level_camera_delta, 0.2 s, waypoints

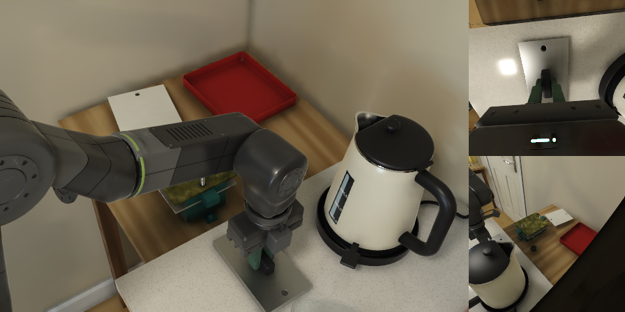R 66 746 468, 0 100 0, 83 0 56, 18. Camera 838, 2 73 68, 100 -3 0

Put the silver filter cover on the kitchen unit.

R500500500500500500518
